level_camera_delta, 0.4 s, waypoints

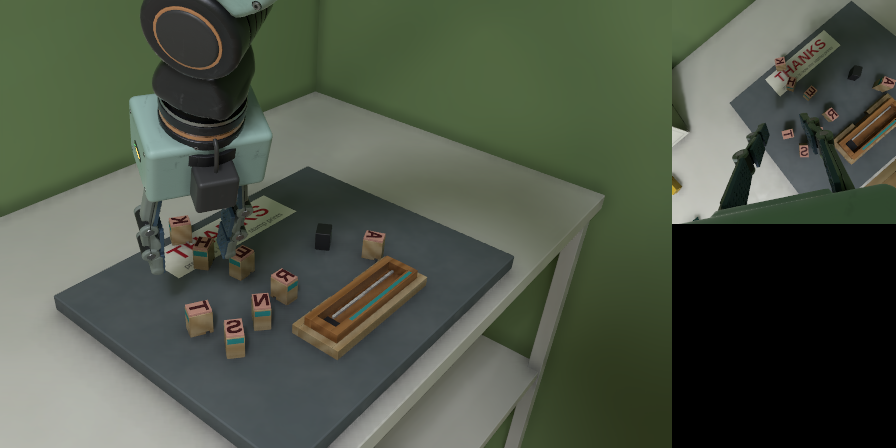R -117 372 535, -16 91 38, 91 -2 42, 56. Camera 493, 3 54 84, 100 -6 0

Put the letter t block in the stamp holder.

R498502501500501502500
